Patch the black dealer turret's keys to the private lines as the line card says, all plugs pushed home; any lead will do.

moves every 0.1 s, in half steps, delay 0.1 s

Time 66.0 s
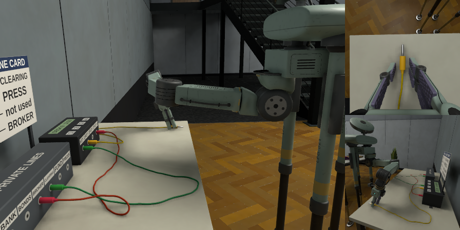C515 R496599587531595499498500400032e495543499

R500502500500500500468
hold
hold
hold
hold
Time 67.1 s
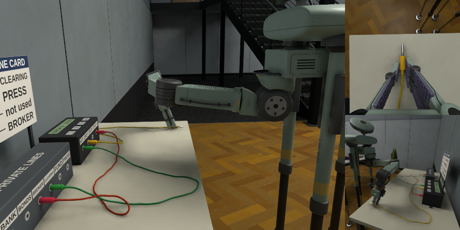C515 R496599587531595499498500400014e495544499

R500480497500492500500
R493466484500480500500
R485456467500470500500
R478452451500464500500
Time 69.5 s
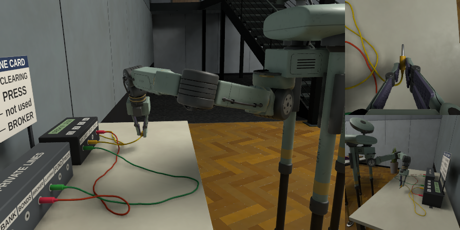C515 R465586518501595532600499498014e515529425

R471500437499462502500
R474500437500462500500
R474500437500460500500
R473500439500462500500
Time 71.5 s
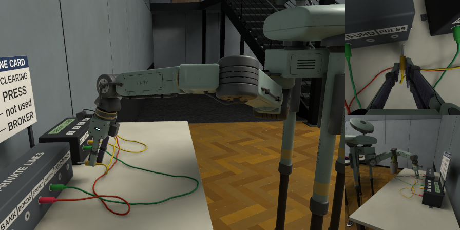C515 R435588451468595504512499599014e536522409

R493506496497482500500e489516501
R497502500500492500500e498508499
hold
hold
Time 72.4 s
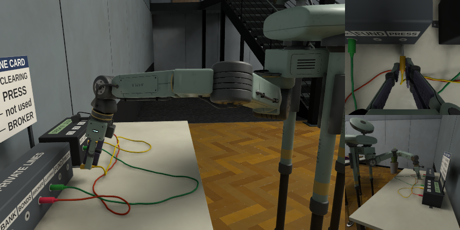C515 R432589450468595500499500600014e533524410

R474500500
R474500500
R474500500500500503500
R474500500
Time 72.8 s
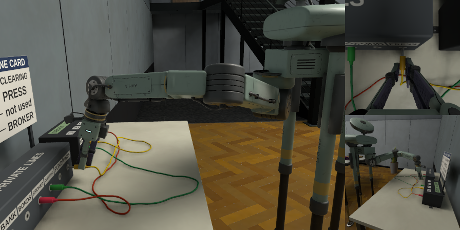C515 R427589450468595500499500600014e529526412

R472500500
R473500501499500504500
R474502500
R480502499
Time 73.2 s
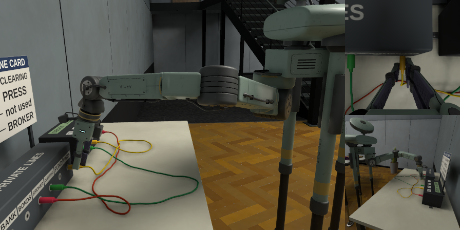C515 R423589450468595500499500600014e526527415

hold
hold
R494500501500500503500
R500500500
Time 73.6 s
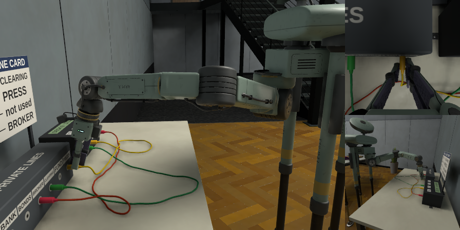C515 R422589450468595500499500600014e525527415

R503500500
R501500498499500502500
hold
hold
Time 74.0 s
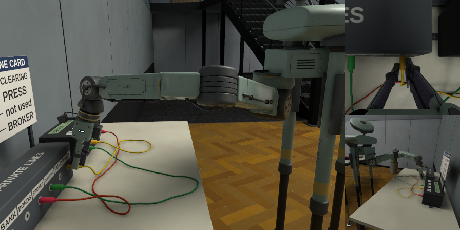C515 R422589450467595499499500600014e525527415

hold
hold
R504500498
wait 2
R504498498501498498540
R504498498501498498540
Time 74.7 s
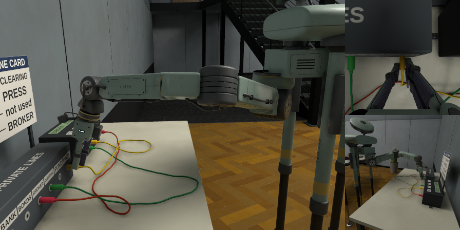C515 R422589450467594500499500600014e526527415

R501498498498500499539
hold
R499500502500500500500
hold
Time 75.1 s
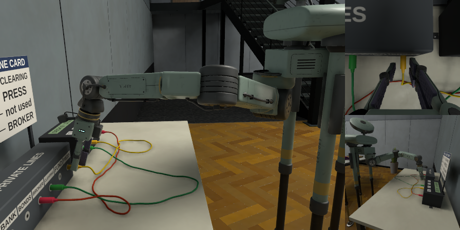C515 R423588450468595499499500600038e526527415

hold
hold
R500490500
R503472500
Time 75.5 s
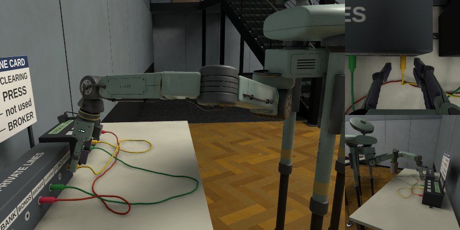C515 R423588450468595500499500600055e526527415

R513452500
R531436500
R551434501e539474480
R567438501e548488470
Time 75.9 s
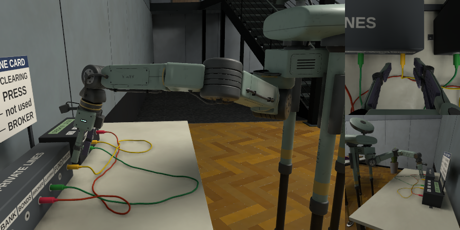C515 R426579450467595499499500600055e529522414

R564454501e545498470
R548476501e530510476
R528492500e514520483
R511500499
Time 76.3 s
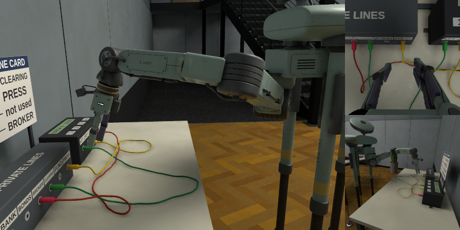C515 R439569450467594499499500600055e538521408

hold
hold
hold
hold
hold
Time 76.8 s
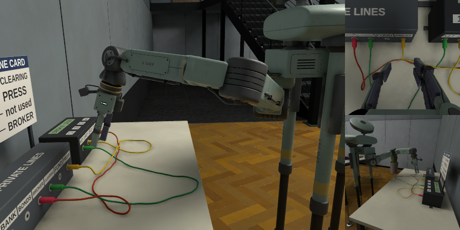C515 R440569450468595499499500600055e539522407

R499500502
hold
hold
hold
hold
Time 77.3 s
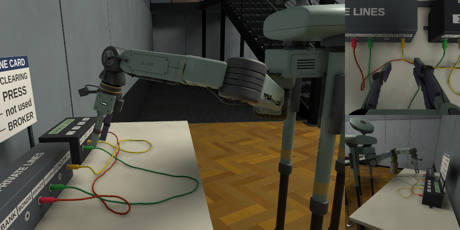C515 R440569450468595499499500600055e539522407

hold
hold
hold
hold
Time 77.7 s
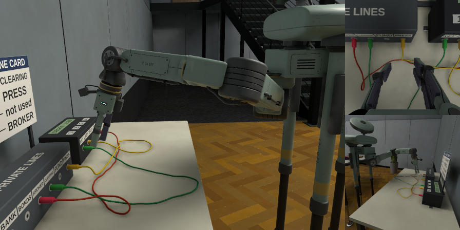C515 R440569450468595499499500600055e539522407

hold
hold
hold
hold
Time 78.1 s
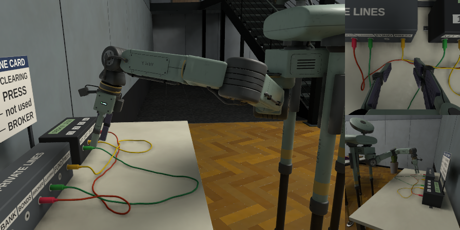C515 R440569450468595499499500600055e539522407

done
